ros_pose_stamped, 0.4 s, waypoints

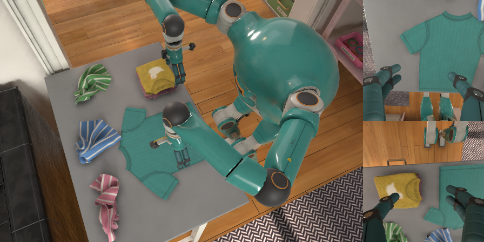R 379 -169 851, 0 0 -100, 0 100 0, 95, tips 0 -58 146, 12 53 147, -12 53 147. L 509 152 862, 0 0 -100, 0 -100 0, 95, tips 0 58 146, 12 -54 147, -12 -54 147. Base. Camera 662 507 1740, -21 -45 -87, -91 41 2
right_pose: {position: {x: 0.3792, y: -0.1686, z: 0.8507}, orientation: {x: 0.000, y: 1.000, z: -0.001, w: 0.001}}
right_gripper: {position: 0.0946}
right_thumb: {thumb_x: 0.0000, thumb_y: -0.0582, thumb_z: 0.1455}
right_index: {index_x: 0.0115, index_y: 0.0534, index_z: 0.1466}
right_middle: {middle_x: -0.0115, middle_y: 0.0534, middle_z: 0.1466}
left_pose: {position: {x: 0.5086, y: 0.1519, z: 0.8616}, orientation: {x: 1.000, y: 0.001, z: -0.001, w: 0.000}}
left_gripper: {position: 0.0948}
left_thumb: {thumb_x: 0.0000, thumb_y: 0.0584, thumb_z: 0.1460}
left_index: {index_x: 0.0115, index_y: -0.0536, index_z: 0.1469}
left_middle: {middle_x: -0.0115, middle_y: -0.0536, middle_z: 0.1469}
base: {forward: 0.0000, left: 0.0000, turn_left: 0.000}

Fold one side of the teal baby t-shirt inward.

right_pose: {position: {x: 0.3752, y: -0.1128, z: 0.8426}, orientation: {x: 0.000, y: 1.000, z: 0.000, w: 0.001}}
right_gripper: {position: 0.0645}
right_thumb: {thumb_x: 0.0000, thumb_y: -0.0457, thumb_z: 0.1455}
right_index: {index_x: 0.0115, index_y: 0.0339, index_z: 0.1465}
right_middle: {middle_x: -0.0115, middle_y: 0.0339, middle_z: 0.1465}
left_pose: {position: {x: 0.5311, y: 0.1619, z: 0.8501}, orientation: {x: 1.000, y: 0.001, z: 0.000, w: 0.000}}
left_gripper: {position: 0.0670}
left_thumb: {thumb_x: 0.0000, thumb_y: 0.0466, thumb_z: 0.1460}
left_index: {index_x: 0.0115, index_y: -0.0356, index_z: 0.1469}
left_middle: {middle_x: -0.0115, middle_y: -0.0356, middle_z: 0.1469}
base: {forward: -0.0003, left: 0.0002, turn_left: 0.000}
